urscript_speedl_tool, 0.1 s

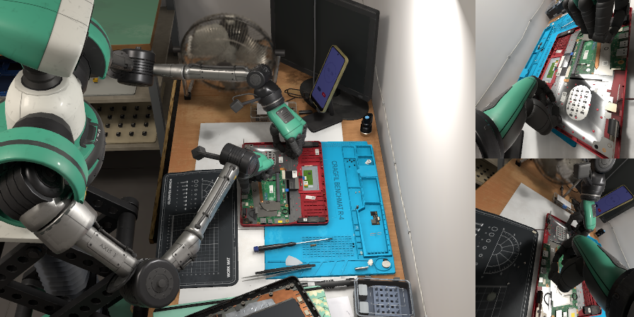R -39 1206 1193, -1 100 1, 33 -1 94, 0, tips 18 39 106, 19 53 108, 7 43 67, -10 42 60, -21 40 54. L 57 1239 1340, 1 100 0, -69 1 73, 2, tips 17 -35 106, 18 -59 108, 6 -44 74, -10 -40 66, -22 -39 60. Base. Camera 1246, -4 68 73, 100 6 0

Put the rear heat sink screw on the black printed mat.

speedl(in_tool([0.060, -0.080, -0.002, 0.08, 0.01, 0.70]), a=5) # right
rq_move(253) # right
set_thumb([0.000, 0.000, 0.000]) # right
set_index([0.000, 0.000, 0.000]) # right
set_middle([0.000, 0.000, 0.000]) # right
set_ring([0.000, 0.000, 0.000]) # right
set_little([0.000, 0.000, 0.000]) # right
speedl(in_tool([0.000, 0.000, 0.000, 0.00, 0.00, 0.00]), a=5) # left
rq_move(247) # left
set_thumb([0.000, 0.000, 0.000]) # left
set_index([0.000, 0.000, 0.000]) # left
set_middle([0.000, 0.000, 0.000]) # left
set_ring([0.000, 0.000, 0.000]) # left
set_little([0.000, 0.000, 0.000]) # left
set_base([0.000, 0.000, 0.00])
